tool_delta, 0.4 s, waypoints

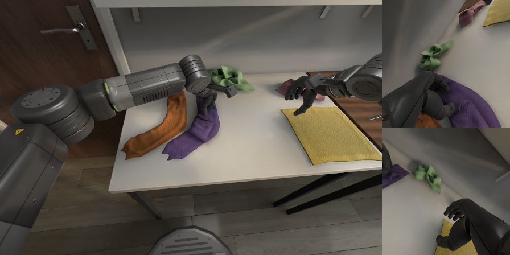R 346 355 378, 0 100 8, -2 -8 100, 52, tips 15 13 124, 21 80 125, 4 80 125, -13 81 122, -28 83 109. L 67 427 424, -3 100 -5, -48 -5 -87, 29, tips 15 -25 124, 21 -68 126, 4 -69 125, -12 -69 121, -28 -71 110. Base. Head -5 42. Camera 467, 1 79 61, 100 -1 0

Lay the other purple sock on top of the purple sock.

R500500500500500500501t500500500i500501499m500501500r500500500l500500500 L500501490502500501502t500501500i500498500m500498500r500498500l500498500 B500500500
